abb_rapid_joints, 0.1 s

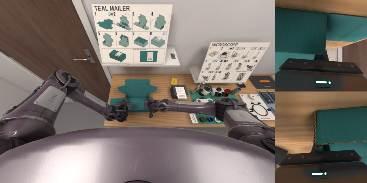R joints 44 37 -99 94 -8 -55 104, 450 -105 21, 55 1 -84, -1 100 0, 12. L joints 69 19 -147 96 22 -71 123, 448 103 54, 81 0 -59, 0 100 0, 2. Torso joints 859. Base. Head 0 60. Camera 115 -1 774, 50 0 -86, 0 -100 0
T_ROB_R: MoveAbsJ [43.7,37.0,-99.3,93.6,-8.5,-54.7,103.9], vmax, fine, tool0;
T_ROB_R: g_MoveTo 11.5;
T_ROB_L: MoveAbsJ [69.0,19.1,-147.1,96.0,21.7,-71.4,122.7], vmax, fine, tool0;
T_ROB_L: g_MoveTo 1.7;
Set_torso [859.0];
Set_base [0.0,0.0,0.0];
Set_head [-0.1,59.9];

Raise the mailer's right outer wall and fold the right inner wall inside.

T_ROB_R: MoveAbsJ [44.4,35.9,-103.1,91.8,-2.5,-54.6,102.1], vmax, fine, tool0;
T_ROB_R: g_MoveTo 11.0;
T_ROB_L: MoveAbsJ [68.0,19.8,-146.2,95.5,20.6,-69.8,122.4], vmax, fine, tool0;
T_ROB_L: g_MoveTo 0.0;
Set_torso [857.2];
Set_head [-0.2,59.9];
